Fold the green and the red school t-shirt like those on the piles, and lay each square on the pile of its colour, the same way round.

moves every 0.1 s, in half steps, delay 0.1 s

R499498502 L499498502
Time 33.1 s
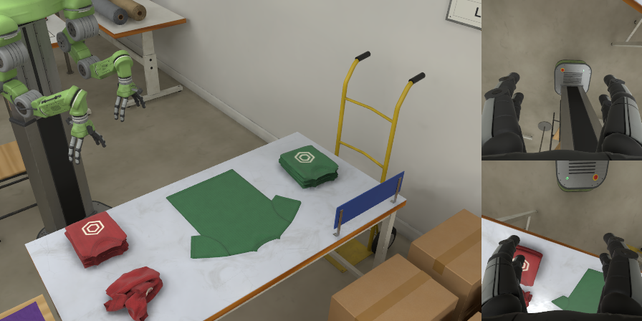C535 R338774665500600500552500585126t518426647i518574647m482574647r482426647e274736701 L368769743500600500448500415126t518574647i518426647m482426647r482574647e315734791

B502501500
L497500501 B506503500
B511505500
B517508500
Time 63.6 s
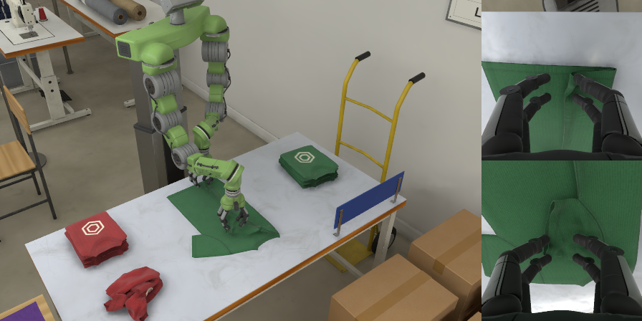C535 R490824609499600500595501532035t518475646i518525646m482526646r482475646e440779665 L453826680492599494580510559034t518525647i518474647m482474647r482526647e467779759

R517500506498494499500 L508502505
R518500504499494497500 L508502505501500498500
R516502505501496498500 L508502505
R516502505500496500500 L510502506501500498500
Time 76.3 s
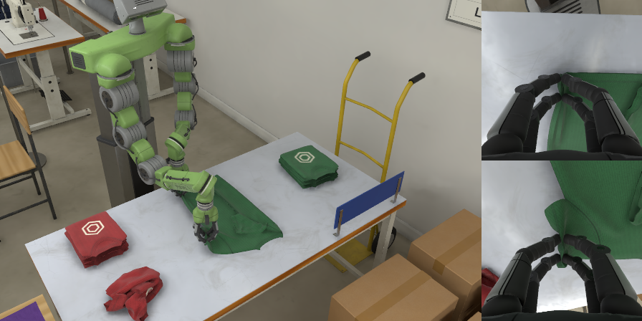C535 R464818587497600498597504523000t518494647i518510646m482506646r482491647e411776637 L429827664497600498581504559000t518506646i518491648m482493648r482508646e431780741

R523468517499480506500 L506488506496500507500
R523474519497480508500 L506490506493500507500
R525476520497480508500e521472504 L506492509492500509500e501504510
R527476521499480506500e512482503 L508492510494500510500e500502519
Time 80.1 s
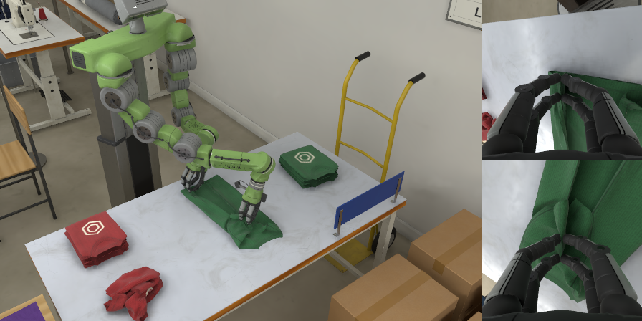C535 R503824614474595482544528586000t519494647i518509646m482504646r482492647e445757645 L440828672464590475573544553000t518506646i518491648m482493648r482508646e427782756

R499502502m500461469
hold
hold
hold
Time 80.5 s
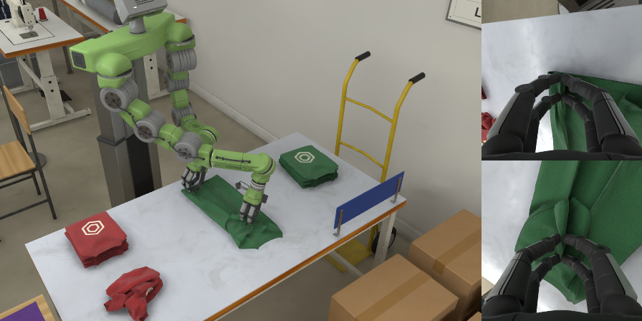C535 R503824614475595482543528586000t519494647i518509646m482504645r482493647e445756645 L440828672464590475573544553000t518506646i518491648m482493648r482508646e427782756

hold
R498498499
hold
R497498498
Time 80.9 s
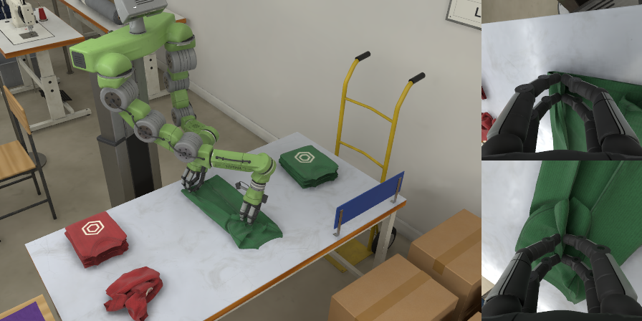C535 R503824613475595482543528586000t519494647i518509646m482505646r482493646e445756645 L440828672464590475573544553000t518506646i518491648m482493648r482508646e427782756

Rr500541468
hold
hold
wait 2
R501498503500498500500 L502498501
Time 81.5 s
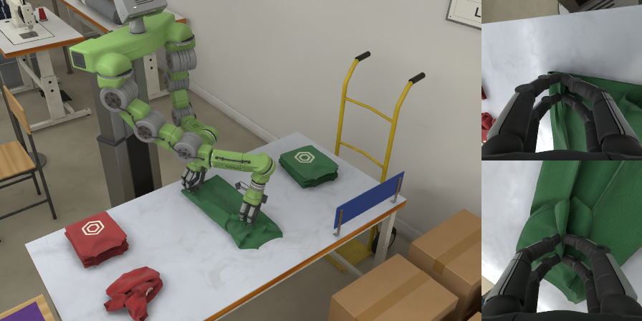C535 R503824613475595482544528586000t519494647i518509646m482505645r482493646e445756645 L440828672464590475573544553000t518506646i518491648m482493648r482508646e427782756

R504498505501496498500 L505498503
R506498509504494498500 L509500508
R505498510505492496500 L513500513499500497500
R508498510506492494500 L516498512
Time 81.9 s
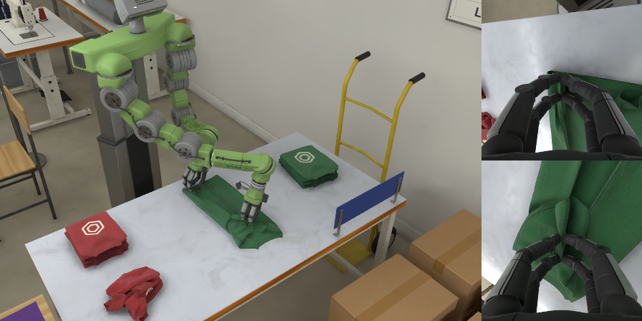C535 R505824614476596483541526588000t519494647i518509646m482505645r482493646e445756645 L441828673464590475573544553000t518506646i518491648m482493648r482508646e427782756

R508498510506492494500 L514498511502500497500
R510496511506492494500 L514500511
R508498510506492494500 L514500511
R506498509505494496500 L511500509501500498500
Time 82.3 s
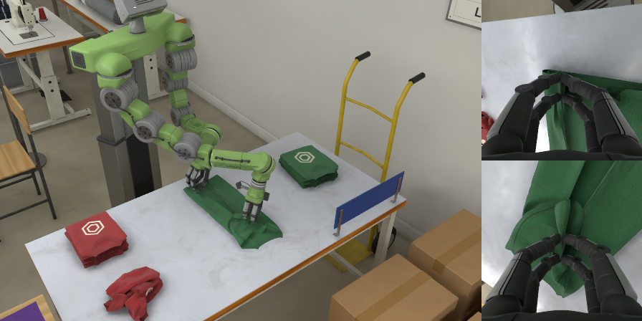C535 R507824617482597486536520591000t519494647i518509646m482505646r482492647e444757645 L445828676466591475573542553000t518506646i518491648m482493648r482508646e426782756

R504498505502496497500 L507500507
R501498503501496498500
hold
hold
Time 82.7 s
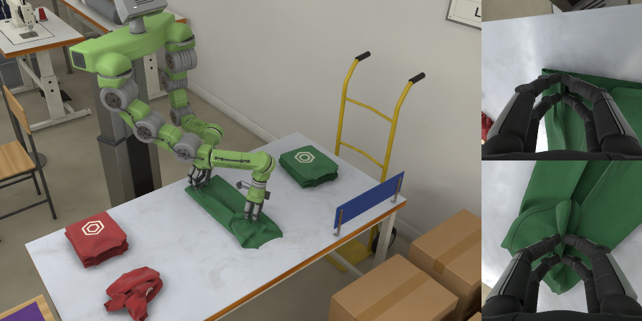C535 R508824617483598487534518592000t519494647i518509646m482505646r482492647e444757646 L447828677467591476574541553000t518506646i518491648m482493648r482508646e426782756

hold
hold
R498500503
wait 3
R497498501501500498500t499531479i500458470m500461470r500541469 L499498502503500495500t500471481i500545466m500544466r500459470
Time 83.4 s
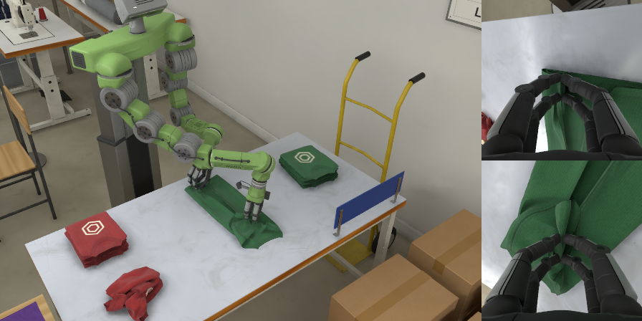C535 R508824618483598487534518592000t519494647i518509646m482505646r482492647e444758646 L447828677467591476574541553000t518506646i518491648m482493648r482508646e426782756

R497496501503500495500t499520487i500470482m500474482r500529481 L499496502506500490500t500482489i500532479m500531479r500472482
R497496501503500495500t499498496i500496496m500499496r500503495 L499494502506498490500t500503498i500505494m500504494r500497496
R498496503503500495500t499484500i500513501m500517501r500486500 L499494502506498490500t500517501i500487499m500485499r500515501
R500496504505502496500t499483500i500517501m500520502r500483501 L501496503507500488500t500519501i500483499m500482499r500518501
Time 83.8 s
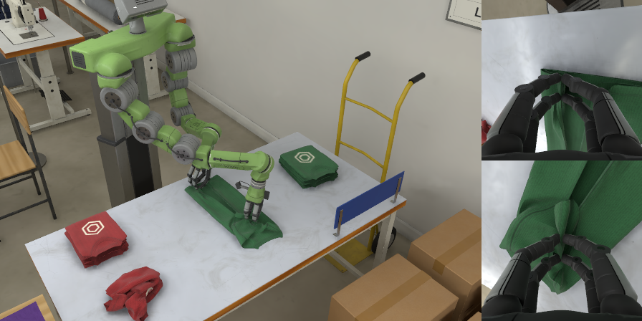C535 R508824618486598489534516593002t519490646i518508645m482506644r482491645e442759646 L447827677472594479576535555000t518508645i518492646m482492646r482508645e426781756

R500496504505502496500t500485501i500519502m500520503r500482502 L502498504509500489500t500516502i500482502m500482501r500518502
R501496506503500495500t500495500i500508501m500509501r500492501 L502498504508500491500t500505500i500492500m500492500r500508500
R500498507503500495500i500502500m500502500r500498500 L502498504506500490500i500498500m500498500r500501500
R500498507503500495500i500499500m500499500 L504498505506500490500t500498500m500501500
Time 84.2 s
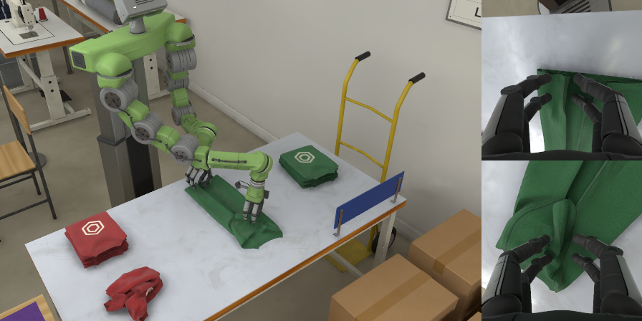C535 R509824619489599492535512593035t518475646i518525647m482525647r482475647e441760645 L448827678480597485578526557034t518525647i518476646m482475646r482525646e427781756

R500500507503500495500t500501500 L504498505507500488500
R500498507503500495500i500499500m500499500r500501500 L506498506509500489500
R500498507503500495500 L506498506509500489500
R501500510506500494500 L506500506508500491500
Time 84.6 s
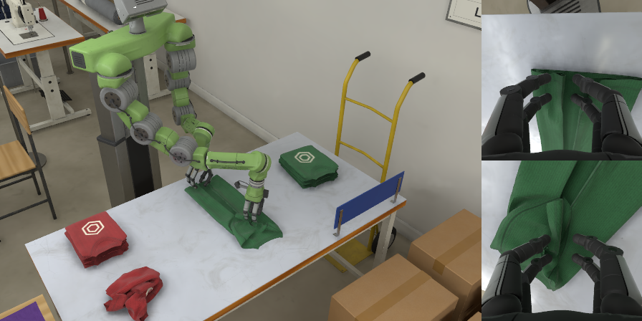C535 R509824621492600494536508593032t518476646i518524647m482524647r482476647e439762646 L450827679487599490580516558032t518524647i518476646m482476646r482524647e428780755

R503500511506500494500 L507500507506500490500
R504498512504500493500 L508500510506500490500
R505498515504500493500 L510500511507500488500
R504500517504500493500 L513502510509500489500
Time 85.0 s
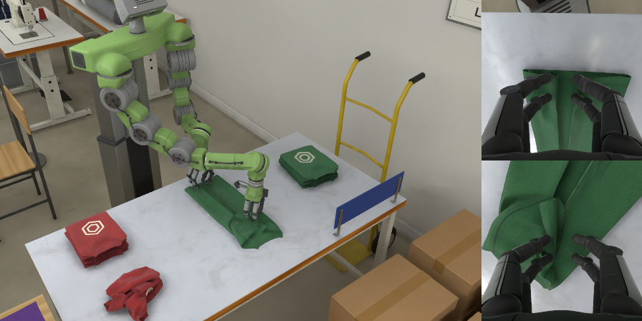C535 R510824623497600498536503593032t518476646i518524647m482524647r482476647e438764646 L452827681495600495580507559032t518524647i518476646m482476646r482524647e429779754

R502500515504500493500 L511502509508500491500
R501500510 L506500506504500493500
hold
hold
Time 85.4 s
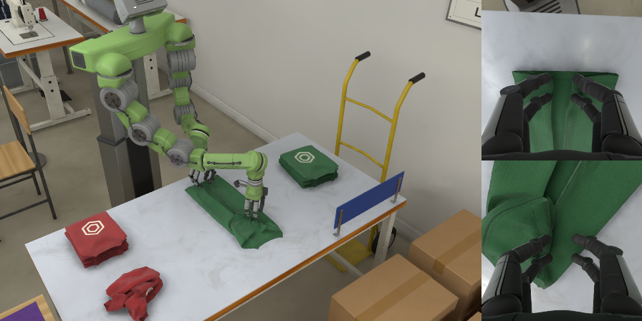C535 R511824626500600500536500593032t518476646i518524647m482524647r482476647e437765647 L454827682500600500581500559032t518524647i518476646m482476646r482524647e429779754

hold
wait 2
R498486499500496500500t500496500i500504500m500504500r500496500 L499486502500504500500t500505500i500496500m500496500r500504500
R497472501500492500500 L501472503500510500500
R493468503500486500500 L502468504500518500500r500504500
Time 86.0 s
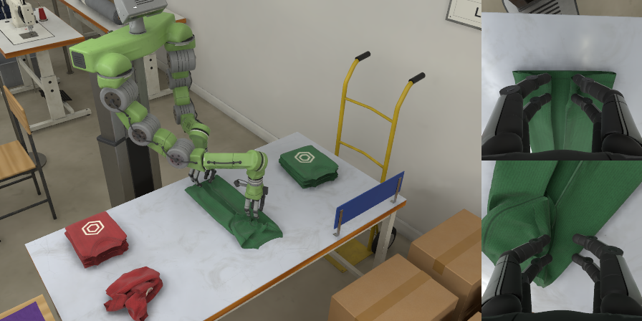C535 R511821625500600500533500594037t518473646i518527647m482527647r482474647e437764647 L454824682500600500583500556038t518527647i518473646m482473646r482526647e429778754

R489470507500478500500 L503472507502524501500t500501500
R481472512500474500500 L506474509500528500500
R473474514500472500500 L507476511500530500500
R462476519499472502500 L509476513500532500500
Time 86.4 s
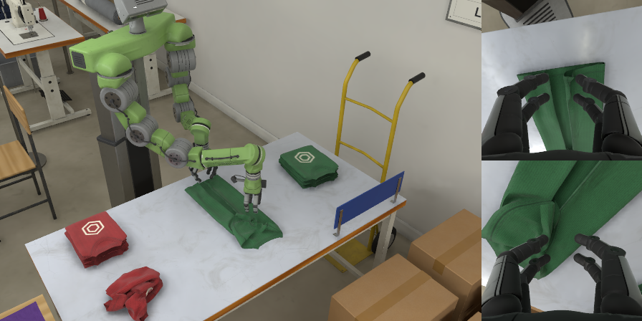C535 R508816627501600500516500599040t518472646i518528647m482528647r482472647e434765648 L456819684500600500592500539040t518528647i518472646m482472646r482528647e429775754

R457476523499472502500 L510478514500532500500
R451476526502474501500 L511478516500530500500
R448478526502474501500 L511480516500528500500
R455482524499480502500 L508484514501522498500
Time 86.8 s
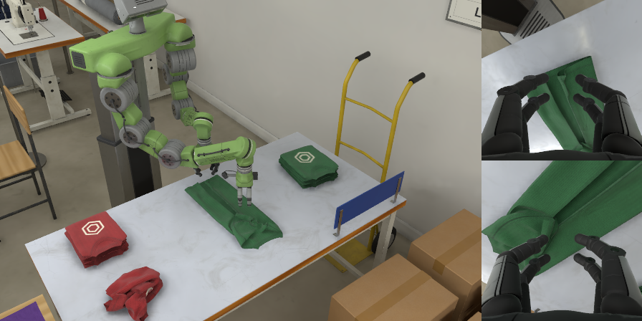C535 R498811632501600500496500600040t518472646i518528647m482528647r482472647e425768651 L458814687499600499598501518040t518528647i518472646m482472646r482528647e428771755

R467488519499486502500 L505488510501516498500
R482494510502492501500 L503494507
R493498503 L501498503500502500500
hold
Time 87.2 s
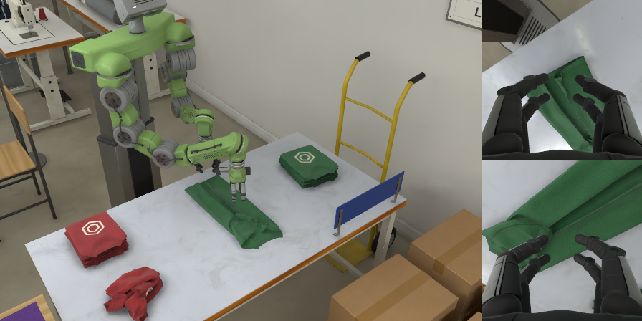C535 R494809635500600500489500599040t518472646i518528647m482528647r482472647e422769652 L459813689500600500599500510040t518528647i518472646m482472646r482528647e427770756

hold
B500500499
B504504491
B510512477
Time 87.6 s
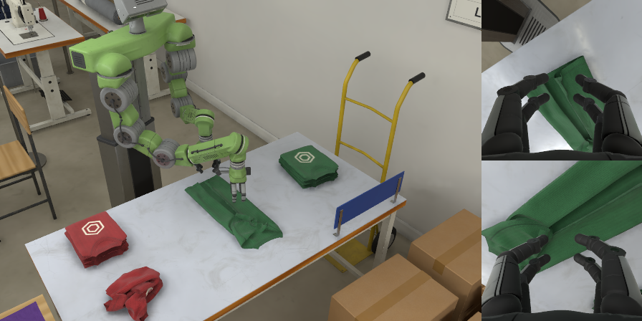C535 R493809634500600500490500600040t518472646i518528647m482528647r482472647e422768652 L459813688500600500600500510040t518528647i518472646m482472646r482528647e428770756

B517521460
B523528446
R508502505499500502500 B528533436
B530535432
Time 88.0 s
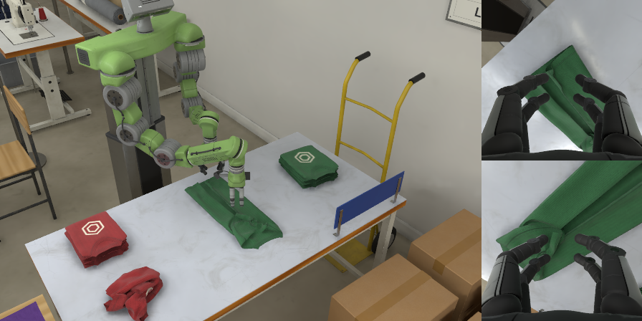C535 R494809624500600500505500600040t518472646i518528647m482528647r482472647e426768652 L468813683500600500600500495040t518528647i518472646m482472646r482528647e447770754

B530535431
B528533434
B525529442
B520523454
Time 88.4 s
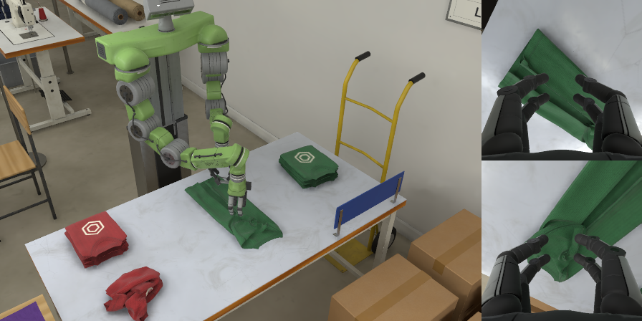C535 R493809611500600500524500597040t518472646i518528647m482528647r482472647e431768652 L479813673500600500597500476040t518528647i518472646m482472646r482528647e471770747

B513515470
B505507486
hold
R492496502
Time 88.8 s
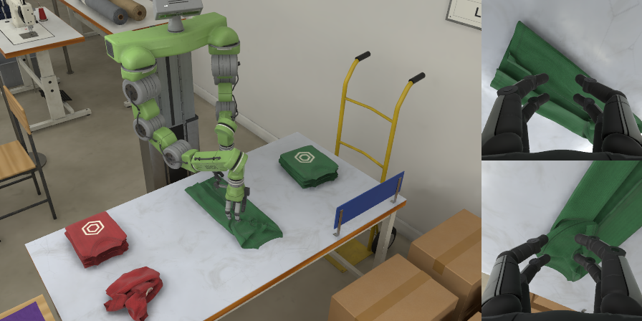C535 R492809607500600500530500595040t518472646i518528647m482528647r482472647e432768652 L481813670500600500595500470040t518528647i518472646m482472646r482528647e478770745

hold
hold
hold
hold
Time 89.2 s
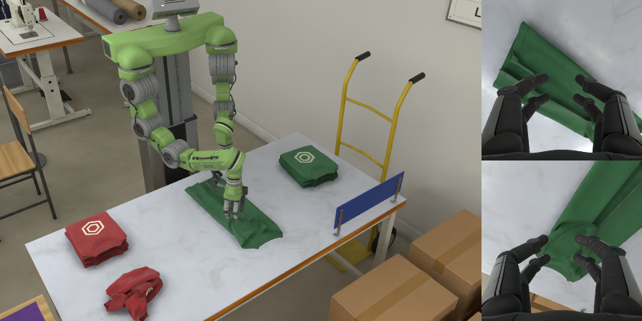C535 R491809607500600500530500596040t518472646i518528647m482528647r482472647e432768651 L481813670500600500596500470040t518528647i518472646m482472646r482528647e478770745

hold
hold
hold
hold
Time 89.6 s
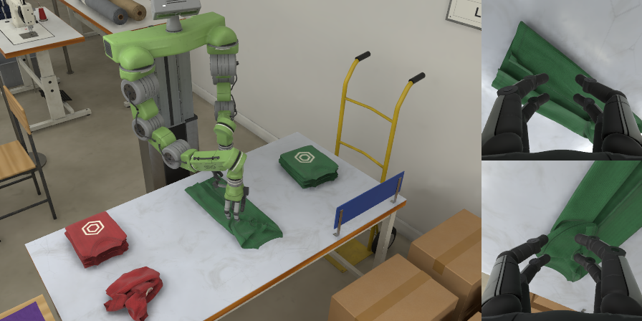C535 R491809607500600500530500596040t518472646i518528647m482528647r482472647e432768651 L481813670500600500596500470040t518528647i518472646m482472646r482528647e478770745

R487500518500494500500 L496500507500504500500
R472500537500488500500 L493500515500510500500
R455500561500480500500 L488500523500516500500
R444500578500474500500 L483500527500520500500
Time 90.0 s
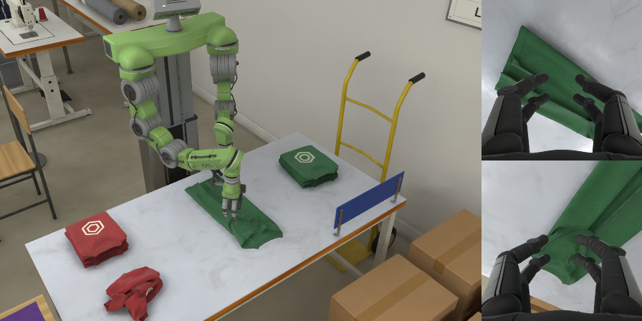C535 R486809614500600500522500598040t518472646i518528647m482528647r482472647e426770657 L480813673500600500593500464040t518528647i518472646m482472646r482528647e478770747

R438502584500472500500 L481502531500522500500
R438504584500472500500 L481502531500524500500
R438506584502470501500 L484504530500524500500
R440508585502468501500 L485506528500524500500
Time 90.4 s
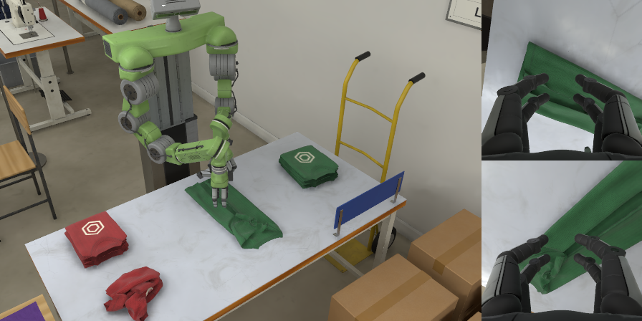C535 R473810631501600499501501600040t518472646i518528647m482528647r482472647e411773669 L476814679500600500586500449040t518528647i518472646m482472646r482528647e479769754

R441510583502466501500 L483508527500526500500
R439512582501466503500e416482547 L483508527500526500500e510510525
R438512584501466503500e412478542 L483508527500526500500e512514522
R440514585502466501500 L481510526500526500500e513510520
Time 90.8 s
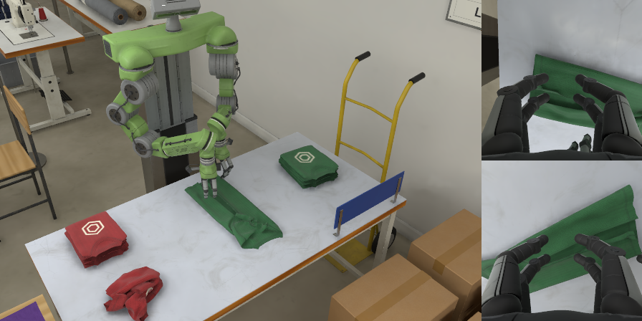C535 R462812647500600499479501598040t518472646i518528647m482528647r482472647e398772677 L473815684500600500576500435040t518528647i518472646m482472646r482528647e480769758

R441522583502466501500 L481518526501524498500
R443530580502466501500 L484522525500520500500
R447542573502468501500 L483530523500516500500
R451552566502470501500 L486538519500514500500
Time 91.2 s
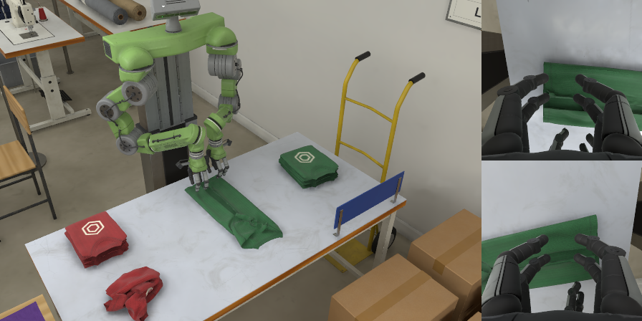C535 R448818666500600499453501588040t518472646i518528647m482528647r482472647e375772682 L469820690500600500564499423040t518528647i518472646m482472646r482528647e484771764

R462548554502476501500 L489536514500512500500
R472536537503482499500 L494528510502508501500
R486520519 L496514507
hold
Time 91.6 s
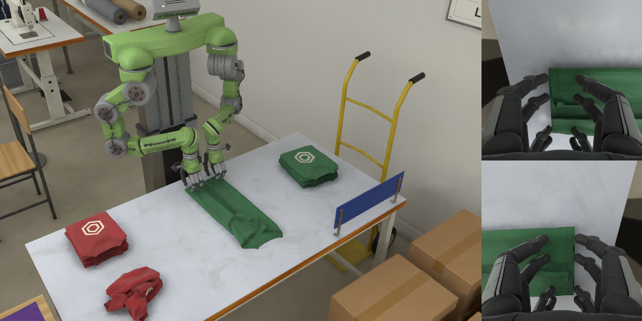C535 R442826674500600500442500581040t518472646i518528647m482528647r482472647e366773679 L467826692500600500559500419040t518528647i518472646m482472646r482528647e486773766

R500500500500500500500 L500500500
Le499514502
R500500500
hold
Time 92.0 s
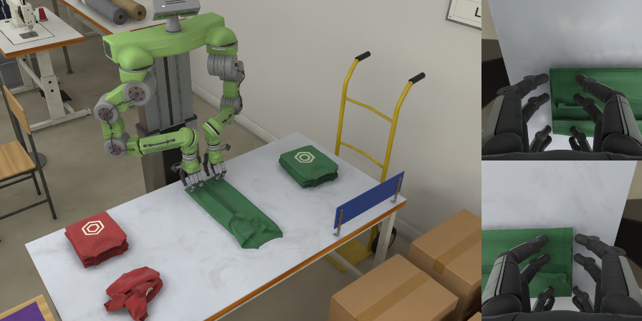C535 R442826674500600500442500581040t518472646i518528647m482528647r482472647e366773679 L467826692500600500559500419040t518528647i518472646m482472646r482528647e486773766

hold
hold
R503500499
L503500499
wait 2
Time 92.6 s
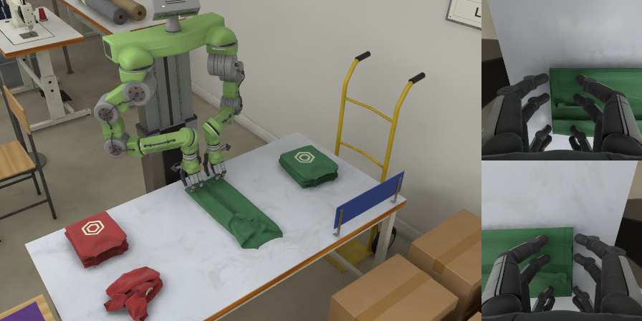C535 R442826674500600500442500581040t518472646i518528647m482528647r482472647e366774679 L467826692500600500559500419040t518528647i518472646m482472646r482528647e486773766

hold
L510488485497500501500
L522476469493498503500
L533464447491494506500
